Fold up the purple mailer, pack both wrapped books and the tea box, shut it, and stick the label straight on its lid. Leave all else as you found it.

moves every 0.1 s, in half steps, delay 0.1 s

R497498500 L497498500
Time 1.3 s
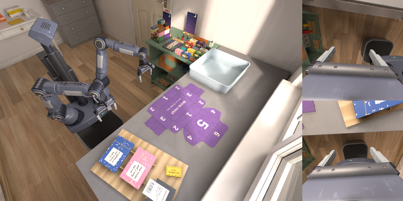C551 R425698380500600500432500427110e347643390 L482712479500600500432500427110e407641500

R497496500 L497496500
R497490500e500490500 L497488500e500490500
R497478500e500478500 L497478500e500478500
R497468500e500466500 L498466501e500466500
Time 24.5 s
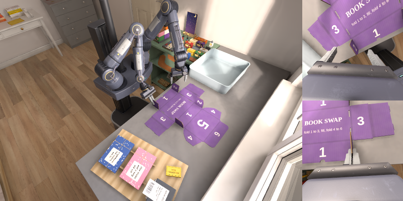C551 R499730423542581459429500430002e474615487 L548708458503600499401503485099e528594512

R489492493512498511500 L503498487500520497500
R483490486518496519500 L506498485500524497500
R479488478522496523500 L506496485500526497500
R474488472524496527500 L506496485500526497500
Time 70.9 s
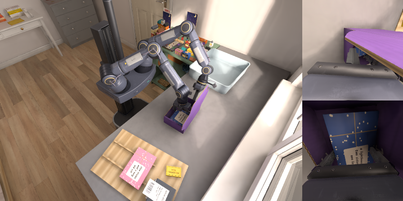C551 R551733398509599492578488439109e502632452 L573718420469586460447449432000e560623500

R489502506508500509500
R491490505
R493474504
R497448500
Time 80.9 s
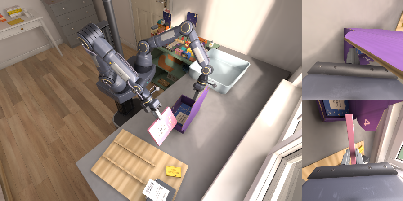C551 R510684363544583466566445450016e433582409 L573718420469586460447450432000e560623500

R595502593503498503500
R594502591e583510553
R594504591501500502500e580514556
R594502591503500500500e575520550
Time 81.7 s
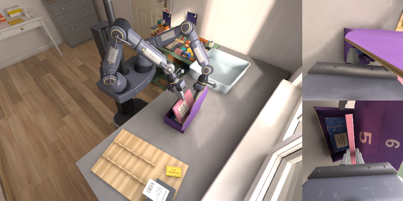C551 R546686399540587470569450448016e463586428 L573718420469586460447450432000e560623500

hold
hold
hold
hold
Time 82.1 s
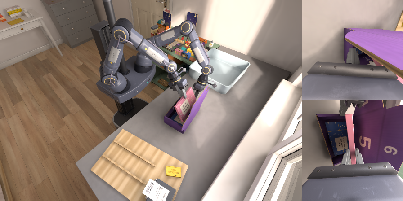C551 R548686401540586470569450448016e464587429 L573718420469586460447450432000e560623500

hold
R496496498
hold
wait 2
R508522494500500500500
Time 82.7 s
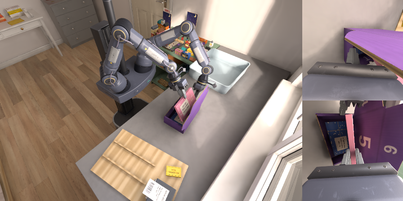C551 R548686400540586470569450448016e464587429 L573718420469586460447450432000e560623500

R515546487
R517564486
R512566490500500500500
R508562491
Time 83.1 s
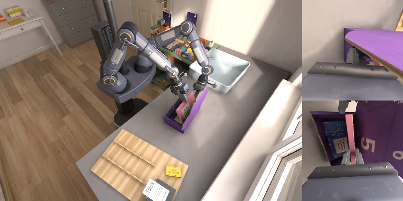C551 R551696398540587470569450448016e470591429 L573718420469586460447450432000e560623500

R505548493
R502532496
R500520497500500500540
R500510497500500500540
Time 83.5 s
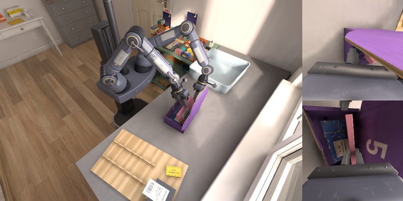C551 R553706397540587470569450448016e479597429 L573718420469586460447450432000e560623500

R502504499500500500540
R502504499500500500540
R502504496500500500540
R502506496500500500540
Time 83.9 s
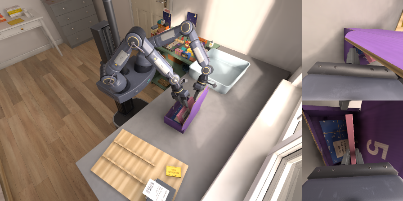C551 R553706397540587470569450448016e479597429 L573718420469586460447450432000e560623500

R503506495498500501540
R503508495498500501540
R502504499500500500540
R496512501503500503540
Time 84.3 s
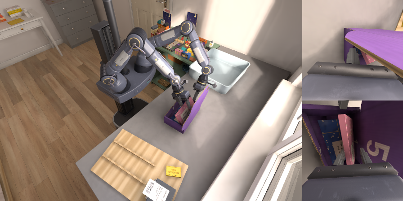C551 R554708396539587470570451448054e480598429 L573718420469586460447450432000e560623500

R493522504506500508540
R491532505511500514540
R494538505514500517540
R493544504517500520527
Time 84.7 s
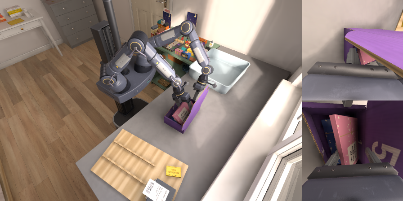C551 R553713397533591475573459445088e482600424 L573718420469586460447450432000e560623500

R489550506518500522500
R491550505517500520500
R493548504517500520500
R496540501513500515500
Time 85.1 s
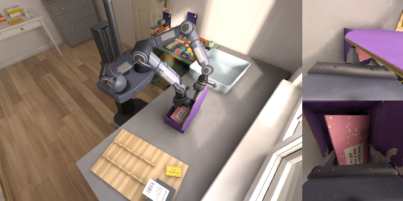C551 R551723398518597486578477441109e486608413 L573718420469586460447450432000e560623500

R497534500510500512500
R498526501508500509500
R498516501506500508500
R495510504506500508500
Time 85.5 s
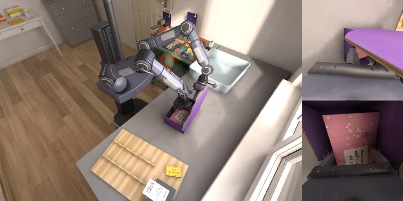C551 R551730398508599493579489440109e490617407 L573718420469586460447450432000e560623500

R489506506508500509500
R489498506506500508500
R491480505
R495454504
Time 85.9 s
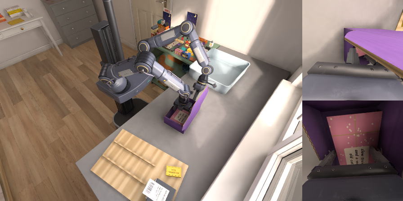C551 R550729399504600497580495440108e490617405 L573718420469586460447450432000e560623500

R498428501
R500410500
R497412500
R498440501
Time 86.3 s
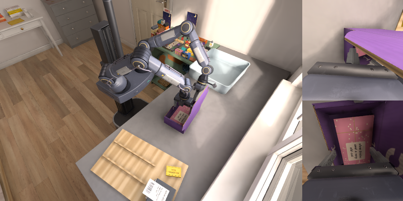C551 R550715399504600497580495440108e485611406 L573718420469586460447450432000e560623500

hold
R500498500
hold
R493498498500500500492 L498500504
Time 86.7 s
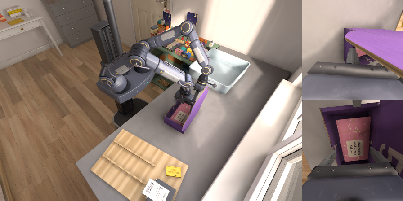C551 R550710399504600497580495440108e482608406 L573718420469586460447450432000e560623500

R470488483 L498476517501498502500
R444478463499500498500e459466487 L496446529504496507500
R422476437495500494500 L488424533507484528500
R411480418492500491500 L482424528514472548540
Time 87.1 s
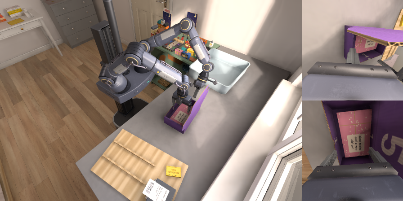C551 R543707394505600496580494440100e478604405 L573712424467586461450449430000e558620503

R408486407491500489500 L484432518517466561540
R411488405490500488500 L488438510514464564540
R411488405490500488500 L494438505512464565540
R411486405490500488500 L502436499512464565540
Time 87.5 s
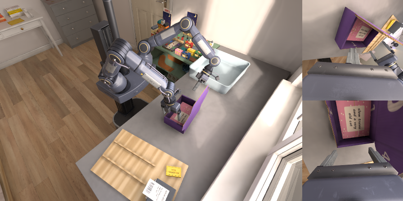C551 R523704372514598489579482441100e458595397 L570696428441567456499444417013e560621507

R413488404493502488500 L512436493512464565531
R418490404494506487500 L521438491511464566500
R437494399500518484500 L534436488509464568500
R463500398509532482474 L545434486508464566500
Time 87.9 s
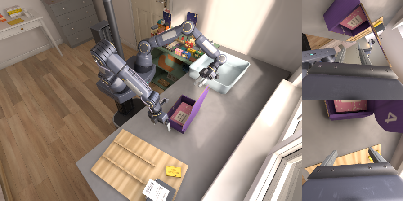C551 R509703355522596485575473440100e446593392 L574685426429544445538458418044e562626507

R497508396520548481500 L561434486506462567500
R524516400528560480500 L568436482504464564500
R538518399532566479500 L564440471502464563500
R539518393532566476500 L548446455502468556500
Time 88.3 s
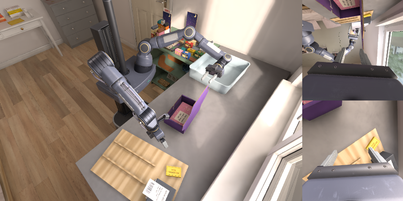C551 R510705334530595490545477414092e443600381 L587672423432513428571486431044e566635508

R531516386529564476500 L511466447501480536500
R525514383527562476500 L480484447
R520512398523554478500 L476494465500498503500
R514508423517540483500 L490498488
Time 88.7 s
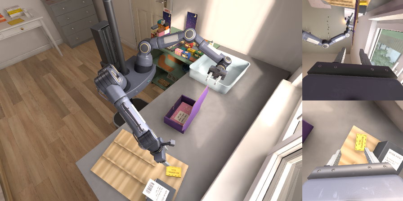C551 R516708310542591494499494400074e448616369 L588666412440500420580503440044e567638506

R508502460508522491500
R504498486
hold
hold
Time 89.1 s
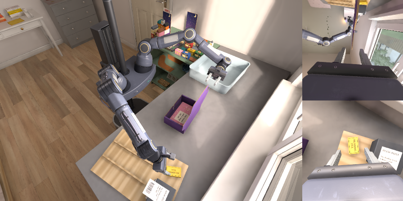C551 R518709302546589493485500401074e449624364 L588666412440500420580503440044e567638506

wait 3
R498498504 L496498501
hold
R500498503
hold
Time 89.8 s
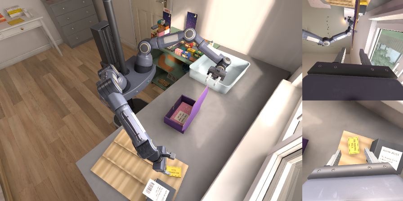C551 R518709303546589493485500401074e449624365 L588666412440500420580503440044e567638506

hold
R508520501
R518544500
R526564500
R529568497499498498500
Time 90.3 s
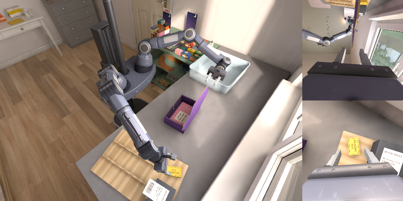C551 R520713303546589493485500401074e451627364 L588666412440500420580503440044e567638506

R529570497
R527568498
R524560498
R517544499
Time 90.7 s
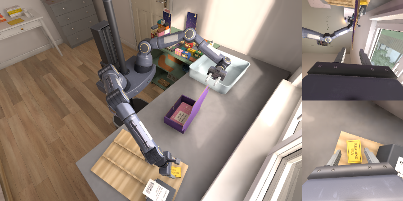C551 R526728302546588494486500401074e456640361 L588666412440500420580503440044e567638506

R508524501
R501508502
hold
R498498501500500500497
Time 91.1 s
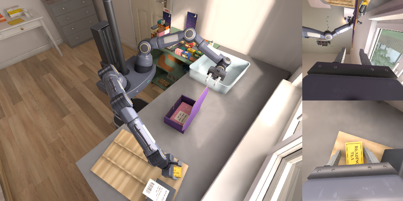C551 R529734301546588493486500401074e459646361 L588666412440500420580503440044e567638506

hold
hold
hold
hold
R498498501499500498497
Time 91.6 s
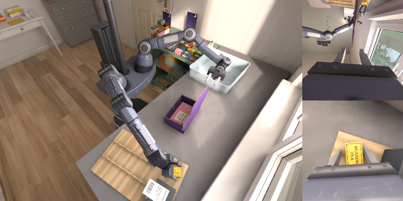C551 R529734301546588493486500401071e459646361 L588666412440500420580503440044e567638506

hold
R498498501500500500497
hold
R498498501500500500497
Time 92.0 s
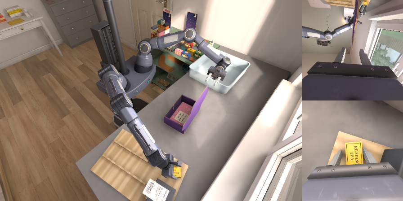C551 R529734301546588493486500401065e459646361 L588666412440500420580503440044e567638506

hold
R497498503500500500497
hold
R500498503500500500497
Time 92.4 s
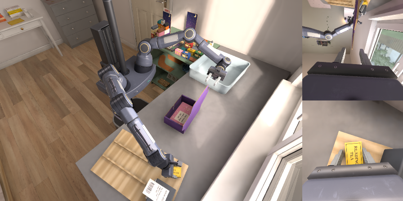C551 R529734301546588493486500401059e459646361 L588666412440500420580503440044e567638506

hold
R498498501500500500497
hold
R498498501500500500497
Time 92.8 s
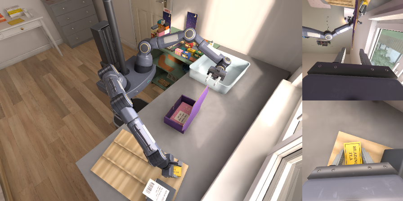C551 R529734301546588493486500401053e459646361 L588666412440500420580503440044e567638506

hold
R500498503500500500497
hold
R497498503500500500497
R498494501
R496470501
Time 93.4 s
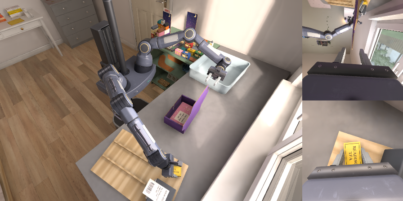C551 R529734301546588494486500401051e459646361 L588666412440500420580503440044e567638506

R494442502499500498497
R484412503
R477400506e483428517
R471392506
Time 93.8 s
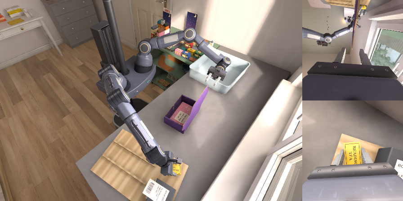C551 R527722302547588493486499401051e456638362 L588666412440500420580503440044e567638506

R469398507
R473414504
R478436505
R488464505
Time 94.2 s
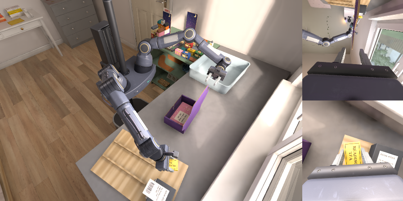C551 R521702303547588493486499401051e450622366 L588666412440500420580503440044e567638506

hold
hold
hold
R501496536500504500500
